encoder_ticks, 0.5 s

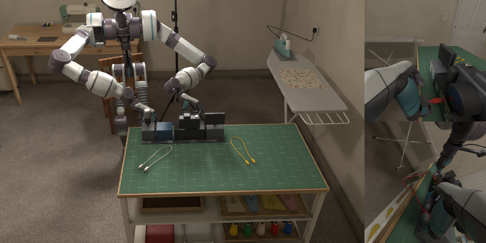R joints 114 23 -121 106 -156 26 -147, 679 130 38, 49 4 -87, 5 100 7, 0, tips 27 44 133, 27 71 135, 9 55 79. L joints 47 55 -39 119 9 -103 140, 666 421 75, 54 2 -84, 4 -100 0, 9, tips 24 -37 133, 26 -79 135, 9 -54 93. Torso joints 469. Base. Camera 2433 131 1319, -81 10 -58, 13 99 -1
3344,2313,676,3251,276,2345,381,0,27,44,133,27,71,135,9,55,79,2588,2678,1610,3404,2153,873,3641,9,24,-37,133,26,-79,135,9,-54,93,469,0,0,2048

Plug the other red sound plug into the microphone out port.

3386,2289,637,3218,384,2285,372,0,28,69,119,32,48,121,9,55,79,2590,2677,1609,3401,2153,872,3639,10,24,-37,133,26,-79,135,9,-54,92,469,0,0,2048
